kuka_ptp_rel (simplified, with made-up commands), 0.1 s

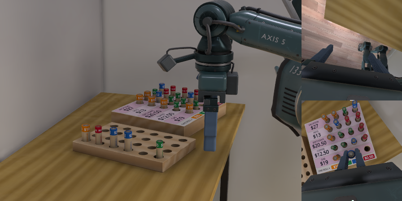R joints 115 97 -94 131 75 -94 -120, 363 -442 158, 42 -25 -87, -51 -86 0, 21. L joints 10 117 11 104 121 -102 18, 328 432 265, 0 0 -100, 0 -100 0, 110. Torso joints 260. Base. Camera 328 1312 583, 12 -95 -28, -99 -13 0

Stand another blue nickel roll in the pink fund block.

R: PTP_REL {A1 -0.89, A2 0.91, A3 -0.49, A4 0.22, A5 -1.01, A6 1.21, A7 -0.20}
R: GRIP(0.1)
L: PTP_REL {A1 0.05, A2 -0.04, A3 -0.03, A4 0.00, A5 -0.02, A6 -0.02, A7 -0.02}
